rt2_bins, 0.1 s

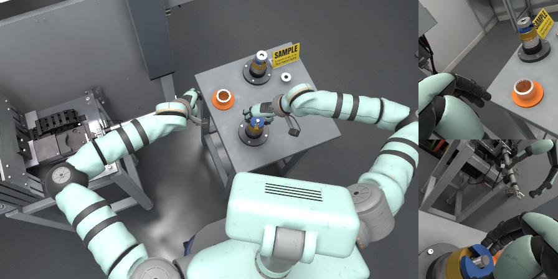R 443 -175 104, 1 -1 -100, 52 85 0, 41, tips 12 10 105, 18 64 105, 3 64 106. L 523 -7 148, -10 -23 -97, -91 41 0, 70, tips 13 2 105, 18 -80 106, 3 -80 105. Base. Camera 107 121 1155, 30 -12 -95, -34 -94 1

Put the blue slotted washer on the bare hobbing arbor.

0 132 123 132 128 128 132 116 128 127 128 128 128 128 128 128 128 136 113 121 130 126 122 32 128 128 128 128 128 128 128 128 128 128 128 128
